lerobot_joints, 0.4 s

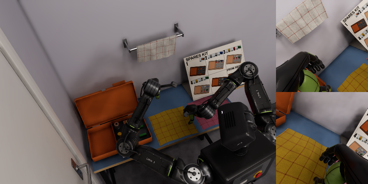R joints 122 18 -103 128 71 -83 129, 387 5 73, 11 18 -98, 97 -22 7, 45, tips 15 17 124, 21 77 126, 4 78 125, -12 78 122, -28 80 109. L joints 105 40 -52 100 81 -96 37, 478 144 296, 16 -10 -98, -91 37 -18, 46, tips 15 -17 125, 21 -78 126, 4 -79 125, -12 -78 122, -28 -80 109. Torso joints 230. Base. Camera -305 486 1152, 69 -21 -69, -42 -89 -15
{"right_j1.pos": 121.5, "right_j2.pos": 17.8, "right_j3.pos": -102.9, "right_j4.pos": 128.4, "right_j5.pos": 71.3, "right_j6.pos": -83.3, "right_j7.pos": 129.1, "right_grip.pos": 47, "right_thumb_x.pos": 15.0, "right_thumb_y.pos": 17.3, "right_thumb_z.pos": 124.3, "right_index_x.pos": 21.0, "right_index_y.pos": 76.7, "right_index_z.pos": 125.5, "right_middle_x.pos": 3.9, "right_middle_y.pos": 78.2, "right_middle_z.pos": 125.2, "right_ring_x.pos": -12.5, "right_ring_y.pos": 78.4, "right_ring_z.pos": 121.8, "right_little_x.pos": -27.6, "right_little_y.pos": 80.2, "right_little_z.pos": 109.0, "left_j1.pos": 104.5, "left_j2.pos": 40.0, "left_j3.pos": -52.0, "left_j4.pos": 100.0, "left_j5.pos": 80.8, "left_j6.pos": -96.2, "left_j7.pos": 37.0, "left_grip.pos": 48, "left_thumb_x.pos": 15.0, "left_thumb_y.pos": -17.1, "left_thumb_z.pos": 124.6, "left_index_x.pos": 20.9, "left_index_y.pos": -77.8, "left_index_z.pos": 125.7, "left_middle_x.pos": 4.1, "left_middle_y.pos": -78.5, "left_middle_z.pos": 124.9, "left_ring_x.pos": -12.4, "left_ring_y.pos": -78.0, "left_ring_z.pos": 121.7, "left_little_x.pos": -27.6, "left_little_y.pos": -80.0, "left_little_z.pos": 109.2, "t1.pos": 230.2, "forward.pos": 0.0, "left.pos": 0.0, "turn_left.pos": 0.0}

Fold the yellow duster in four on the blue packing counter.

{"right_j1.pos": 120.1, "right_j2.pos": 20.2, "right_j3.pos": -104.9, "right_j4.pos": 126.7, "right_j5.pos": 69.4, "right_j6.pos": -79.9, "right_j7.pos": 120.3, "right_grip.pos": 48, "right_thumb_x.pos": 15.0, "right_thumb_y.pos": 17.0, "right_thumb_z.pos": 124.3, "right_index_x.pos": 21.0, "right_index_y.pos": 77.6, "right_index_z.pos": 125.5, "right_middle_x.pos": 3.9, "right_middle_y.pos": 77.8, "right_middle_z.pos": 125.2, "right_ring_x.pos": -12.5, "right_ring_y.pos": 78.2, "right_ring_z.pos": 121.7, "right_little_x.pos": -27.6, "right_little_y.pos": 80.3, "right_little_z.pos": 109.0, "left_j1.pos": 95.2, "left_j2.pos": 47.7, "left_j3.pos": -52.7, "left_j4.pos": 109.0, "left_j5.pos": 79.2, "left_j6.pos": -93.8, "left_j7.pos": 39.0, "left_grip.pos": 48, "left_thumb_x.pos": 14.2, "left_thumb_y.pos": -16.4, "left_thumb_z.pos": 124.5, "left_index_x.pos": 21.0, "left_index_y.pos": -77.5, "left_index_z.pos": 125.7, "left_middle_x.pos": 4.1, "left_middle_y.pos": -77.7, "left_middle_z.pos": 125.4, "left_ring_x.pos": -12.4, "left_ring_y.pos": -77.8, "left_ring_z.pos": 121.6, "left_little_x.pos": -27.6, "left_little_y.pos": -79.8, "left_little_z.pos": 109.2, "t1.pos": 230.2, "forward.pos": 0.0, "left.pos": 0.0, "turn_left.pos": 0.0}
